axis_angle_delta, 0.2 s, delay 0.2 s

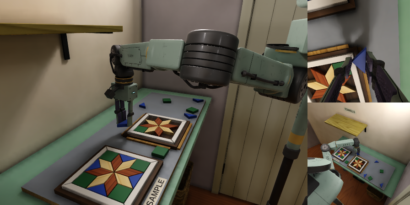R 723 101 828, 0 1 -100, 98 -21 0, 30. Base. Camera 371 670 1164, 36 -86 -37, -92 -39 2

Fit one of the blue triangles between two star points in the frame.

position: -4.0 -7.0 -0.6; rotation: -0.04 -0.01 1.00 10.8; gripper: 2.3
base: 0.0 0.0 0.0
